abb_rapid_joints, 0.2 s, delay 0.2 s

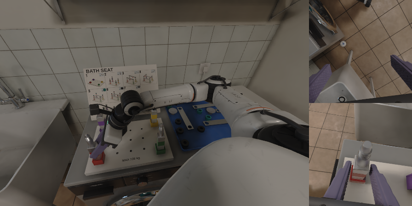R joints 69 55 -77 121 -110 54 12, 476 -92 99, 36 50 -78, 81 -58 0, 40. L joints 117 52 -90 107 -67 106 -93, 400 240 286, 0 0 -100, -48 88 0, 128. Torso joints 387. Base. Head -46 37. Camera 131 -62 520, 56 -57 -60, -72 -70 0
T_ROB_R: MoveAbsJ [68.9,54.9,-77.2,120.5,-110.4,54.2,11.9], vmax, fine, tool0;
T_ROB_R: g_MoveTo 39.9;
T_ROB_L: MoveAbsJ [117.3,52.2,-89.6,107.0,-66.9,105.6,-93.1], vmax, fine, tool0;
T_ROB_L: g_MoveTo 128.0;
Set_torso [387.3];
Set_base [0.0,0.0,0.0];
Set_head [-45.8,37.1];

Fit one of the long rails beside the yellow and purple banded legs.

T_ROB_R: MoveAbsJ [71.8,57.7,-77.8,122.7,-106.9,54.7,11.4], vmax, fine, tool0;
T_ROB_R: g_MoveTo 41.5;
T_ROB_L: MoveAbsJ [117.2,52.2,-89.7,107.2,-66.9,105.4,-93.0], vmax, fine, tool0;
